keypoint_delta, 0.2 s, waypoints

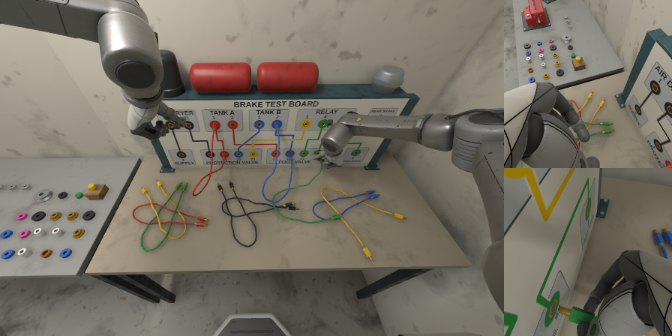R 303 613 610, -37 81 46, 90 44 -4, 3, tips 17 35 123, 19 61 122, 7 49 67, -12 47 60. L -206 302 415, 35 83 44, 92 -39 1, 10, tips 17 -32 123, 18 -70 124, 7 -47 80, -11 -43 71. Base. Head -1 47. Camera 703, 0 74 68, 100 0 0

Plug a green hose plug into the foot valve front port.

R501500507502503497493499498t496511495i501492497m500500500r500500500 L500500500504498500496502500t500501500i500500500m500500500r500500500 B500500500
